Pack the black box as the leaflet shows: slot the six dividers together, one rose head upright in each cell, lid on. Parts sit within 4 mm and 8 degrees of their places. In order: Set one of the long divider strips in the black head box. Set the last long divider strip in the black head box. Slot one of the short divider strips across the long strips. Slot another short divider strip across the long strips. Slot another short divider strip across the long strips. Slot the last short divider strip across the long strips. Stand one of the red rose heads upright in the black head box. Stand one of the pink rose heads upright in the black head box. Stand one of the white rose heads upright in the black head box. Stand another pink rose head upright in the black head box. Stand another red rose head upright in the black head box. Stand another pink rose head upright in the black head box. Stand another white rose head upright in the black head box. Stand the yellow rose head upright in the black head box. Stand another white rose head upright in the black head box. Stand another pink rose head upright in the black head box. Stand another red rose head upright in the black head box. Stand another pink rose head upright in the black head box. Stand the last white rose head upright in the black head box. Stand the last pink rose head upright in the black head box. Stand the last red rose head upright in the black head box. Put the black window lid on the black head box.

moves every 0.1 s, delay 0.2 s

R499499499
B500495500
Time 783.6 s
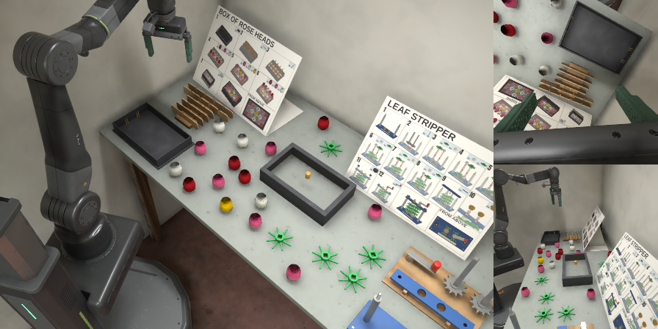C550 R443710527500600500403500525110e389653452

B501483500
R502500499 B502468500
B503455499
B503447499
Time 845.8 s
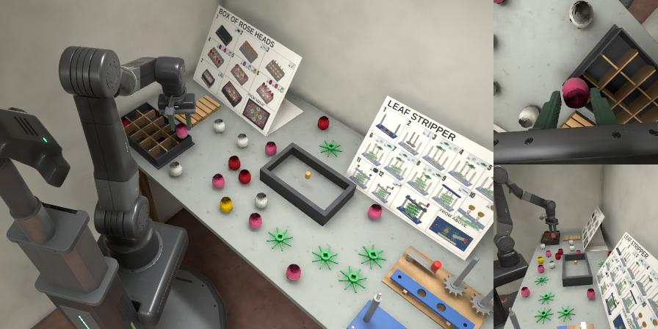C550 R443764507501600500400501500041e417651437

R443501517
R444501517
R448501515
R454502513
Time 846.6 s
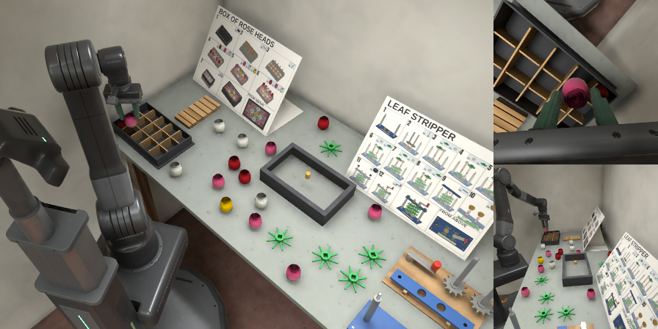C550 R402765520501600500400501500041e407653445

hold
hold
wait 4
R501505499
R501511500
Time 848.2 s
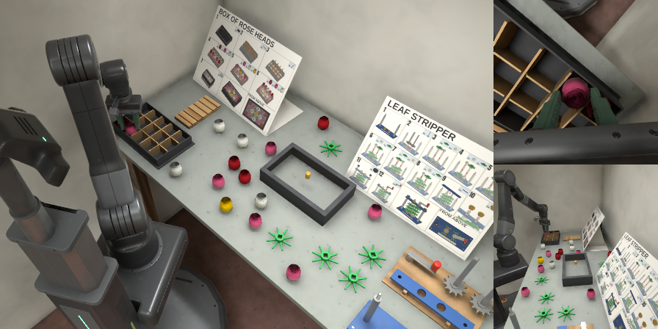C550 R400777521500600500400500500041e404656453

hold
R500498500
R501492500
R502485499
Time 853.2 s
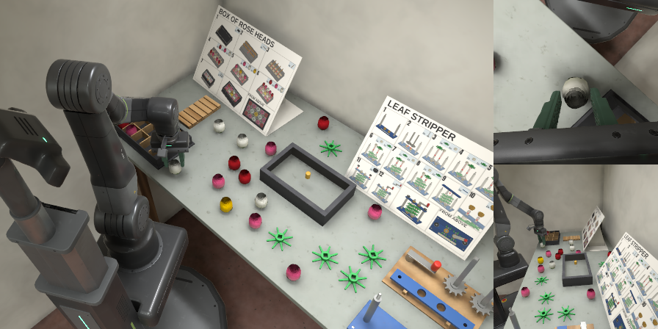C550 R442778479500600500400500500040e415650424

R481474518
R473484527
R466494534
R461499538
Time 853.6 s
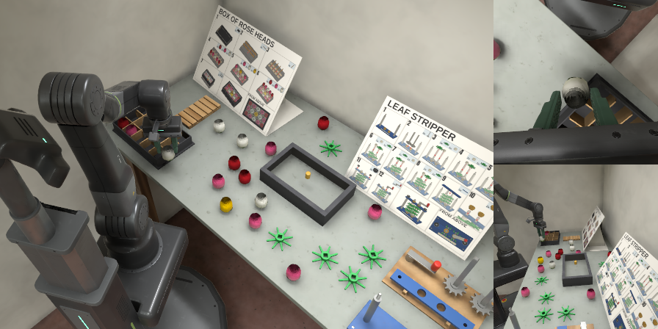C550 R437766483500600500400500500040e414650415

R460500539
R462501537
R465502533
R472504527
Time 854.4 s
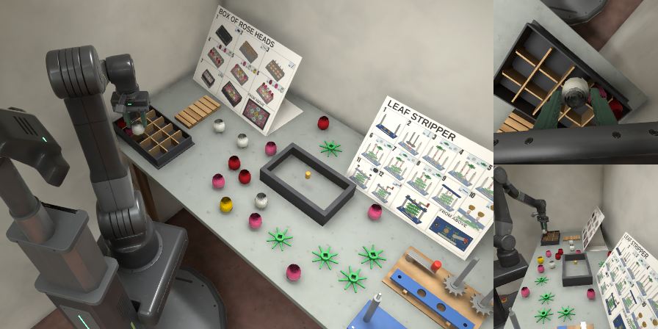C550 R409766512500600500400500500040e410651437

R500500499
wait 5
R501505499
R501510500
R501515500
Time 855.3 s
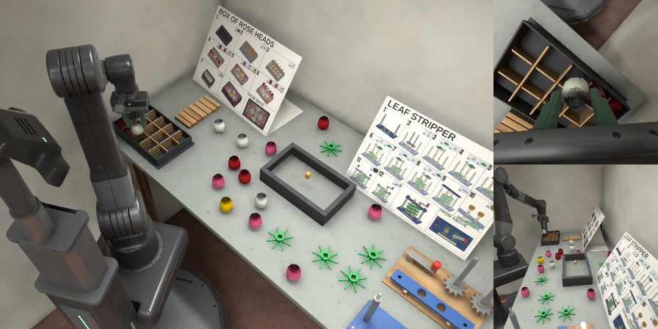C550 R409766512500600500400500500040e409652439

R500518500
R500518499
R500516499
R500513499
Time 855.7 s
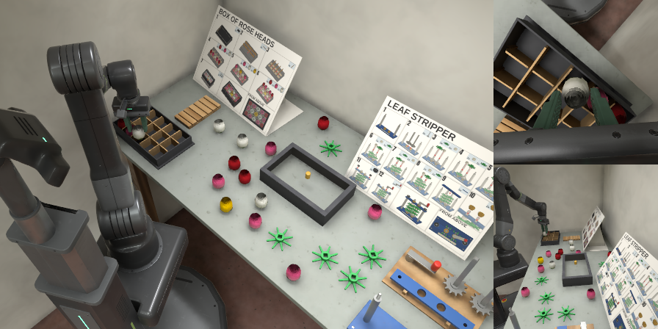C550 R409773512500600500400500500040e408653443

R500508500500500500514
R501504500
hold
hold
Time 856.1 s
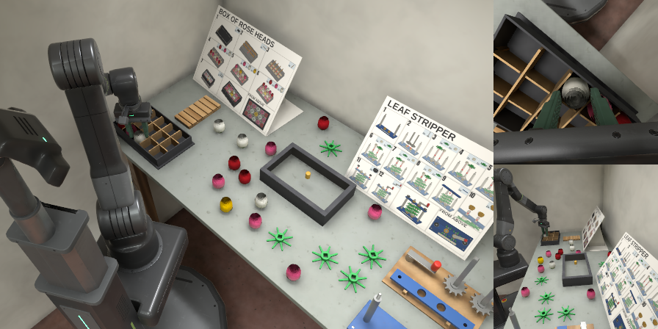C550 R409778512500600500400500500040e407654447

R500499499
hold
R500498499
R500493500
R501485499
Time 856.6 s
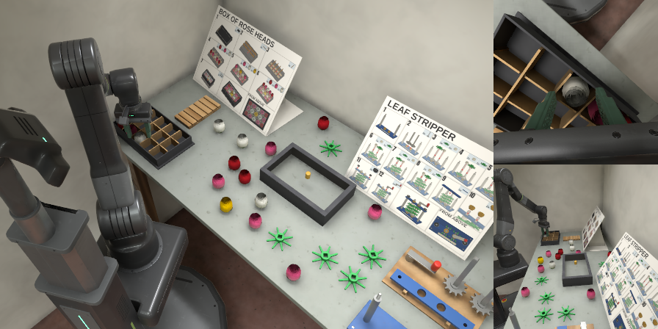C550 R409779512500600500400500500054e407654448

R506477495
R514472490
R527478482
R540488474
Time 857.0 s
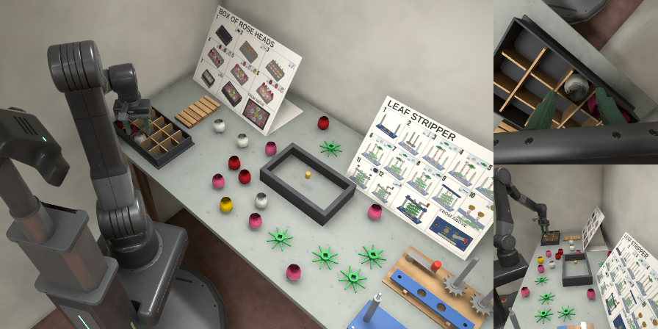C550 R410773511500600500400500500054e409652443

R547496469
R550499467
R551500466
R551500466
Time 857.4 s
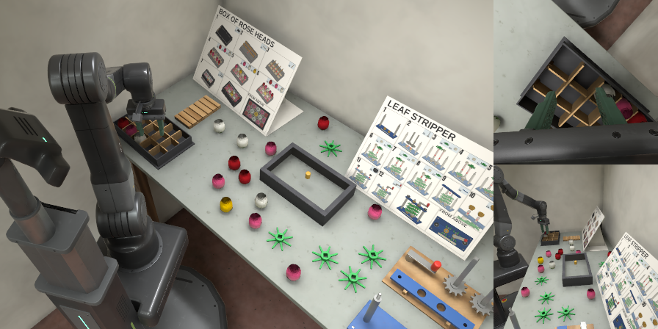C550 R425766501500600500400500500054e413650430

R551500466
R551500466
R551500466
R551501467
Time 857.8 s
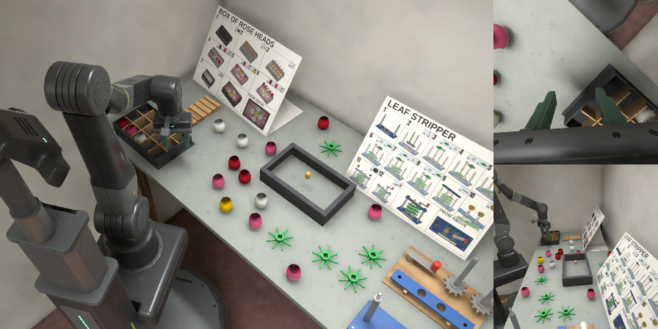C550 R444766488499600500400499500054e415650422

R548503469
R542505472
R530508480
R517511489
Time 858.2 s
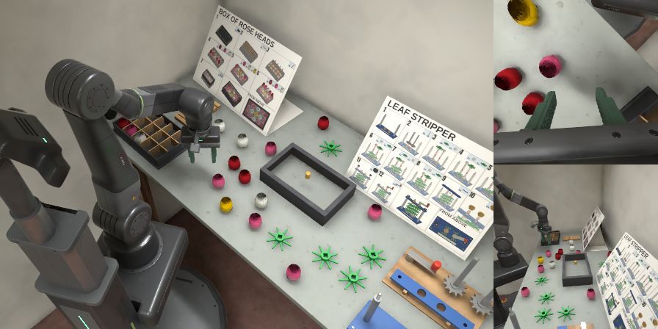C550 R466767473499600501400499500054e417650422

R507508495
R502503499
hold
R500500500
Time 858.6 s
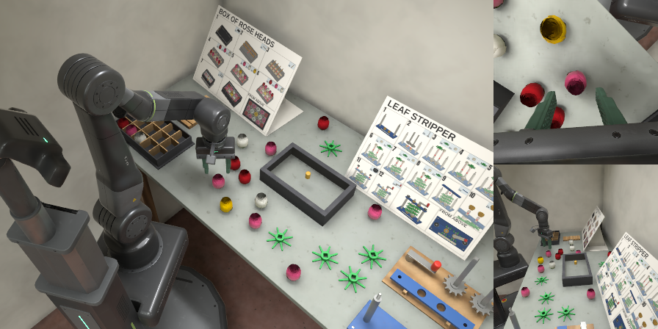C550 R477770466500600500400500500054e421650426

R500501500
R500505501
R499511501
R499515501
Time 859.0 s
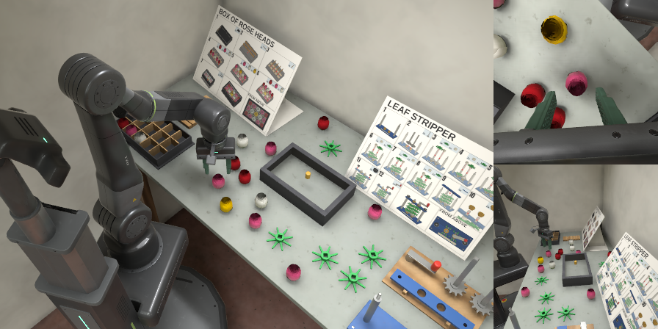C550 R477771466500600500400500500054e421650426

R499517500
R500516500
R500512500
R499508500
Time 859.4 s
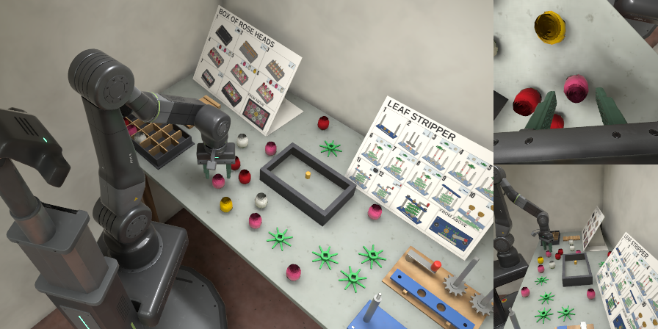C550 R477778466500600500400500500054e424651431

R499505500500500500482
R500503500
hold
hold
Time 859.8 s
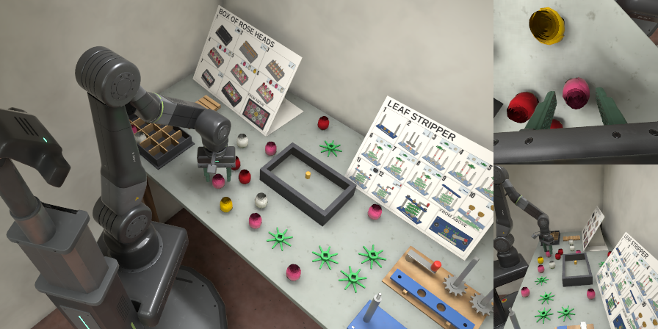C550 R477781466500600500400500500054e427651434

hold
hold
R499499500
R499496500500500500494
R499493500
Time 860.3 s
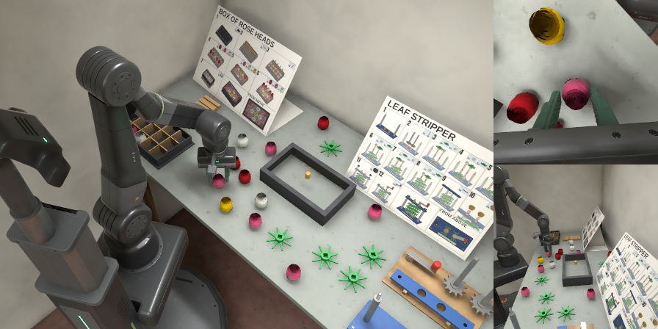C550 R477781466500600500400500500041e427651434

R500490500
R499486500
R496475502
R490466506
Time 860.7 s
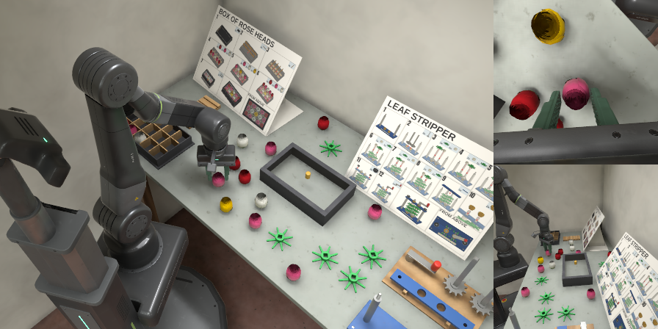C550 R477779466500600500400500500041e426651432

R477469513
R464480521
R454491528
R449498531
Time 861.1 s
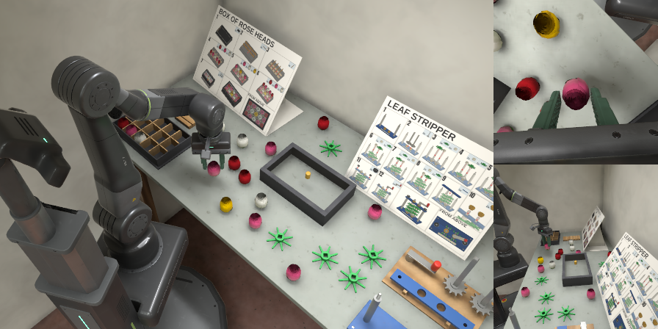C550 R472766469500600500400500500041e417650423

R446500533
R445501533
R445501533
R446501533
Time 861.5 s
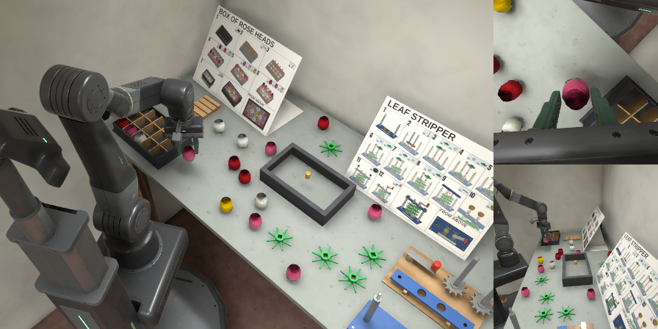C550 R451764482501600499400501500041e414650419

R449501531
R454502528
R465504521
R478507513
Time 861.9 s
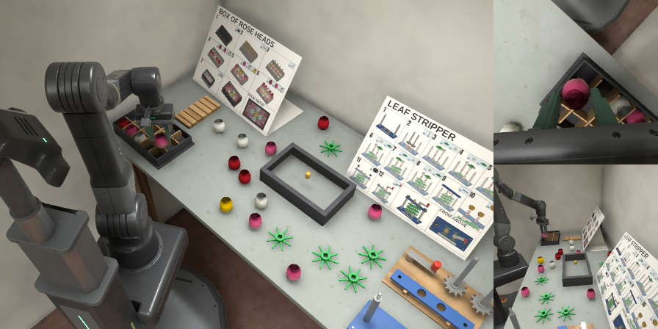C550 R428764496501600499400501500041e414650424

R490505506
R497502502
hold
hold
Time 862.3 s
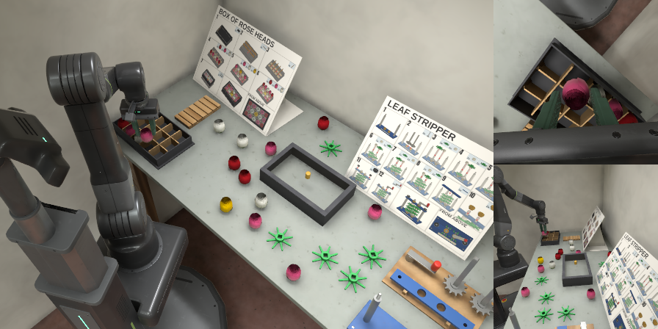C550 R418766503500600500400500500041e412650431

R500505499
R500510499
R500515500
R501518500
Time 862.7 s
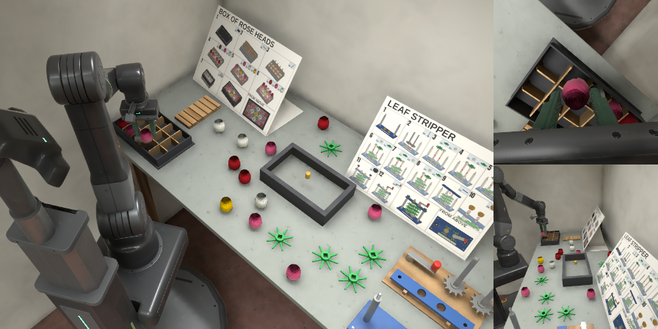C550 R417768503500600500400500500041e412650431

R501518500
R500516499
R500513499
R500509500501500500513
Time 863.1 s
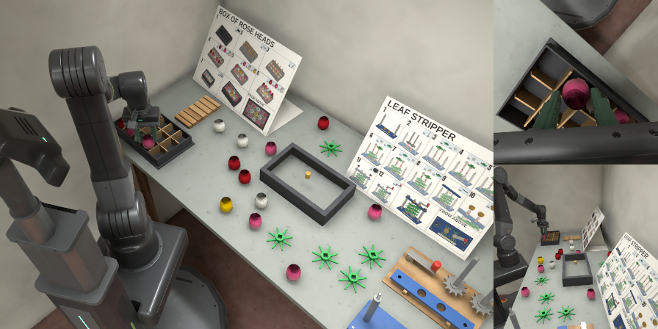C550 R418775503500600500400500500041e411651437

R500504500
R500501499500500500500
hold
R500498500
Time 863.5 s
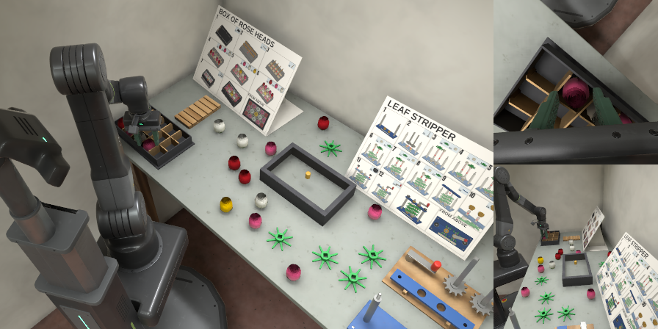C550 R418779503500600500400500500047e411652441

R500492500
R502485499
R508477497
R517472495
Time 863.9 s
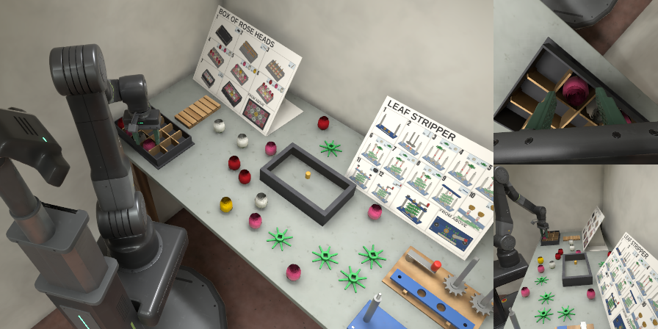C550 R418777503500600500400500500054e411652440

R534478492
R550489488
R559496486
R562499485
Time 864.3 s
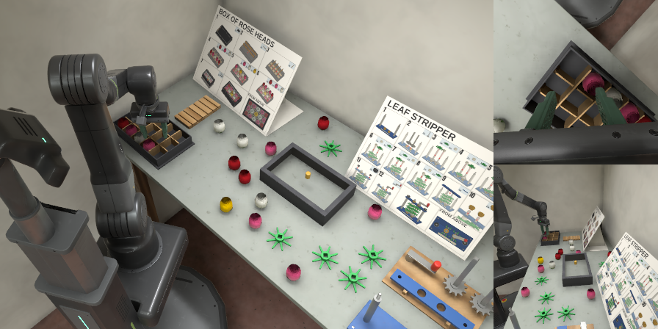C550 R426767501500600501400500500054e413650430

R562500485
R562500485
R563500485
R563501485
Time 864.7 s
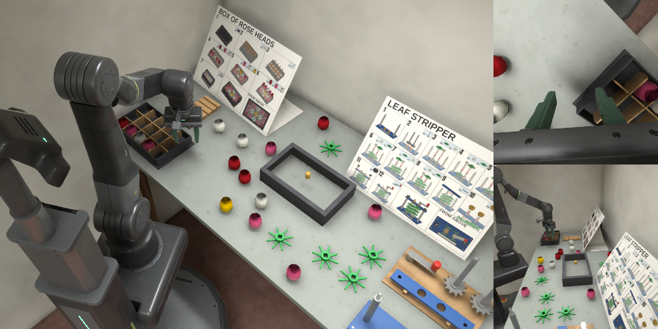C550 R455766494499600501400499500054e417650430

R559502485
R553504486
R538509490
R522512495
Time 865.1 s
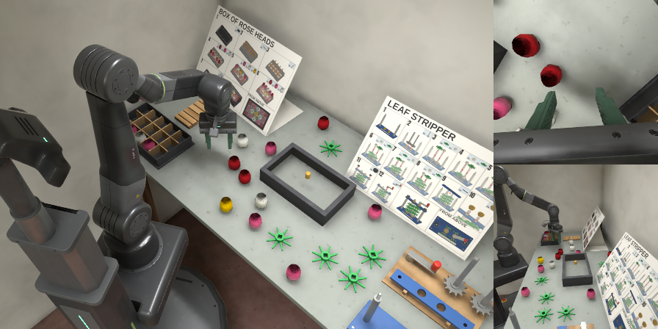C550 R481767487499600501400499500054e426652436

R509508498
R502503499
hold
hold
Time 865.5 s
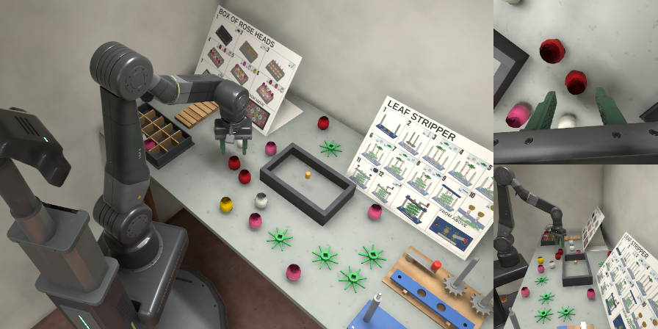C550 R489770485500600500400500500054e432653441

hold
hold
R499499500
hold
hold
R499500500
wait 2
R499505500
R499511500
